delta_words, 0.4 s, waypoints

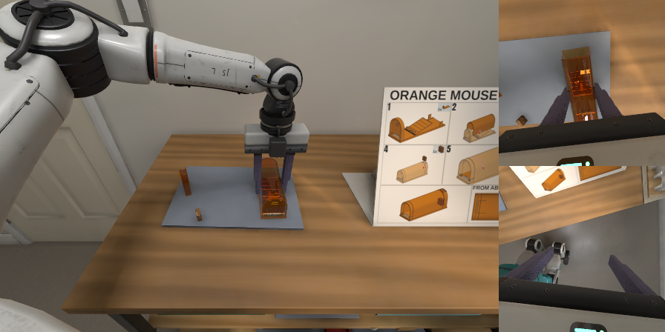R 439 89 49, 0 100 0, 92 0 -40, 128. L 54 351 372, 0 100 0, 100 0 3, 53. Base. Head 24 37. Camera 1187, 0 61 80, 100 0 0

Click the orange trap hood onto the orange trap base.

R right 0 L down 14 tipaway 0 close 10 E500500
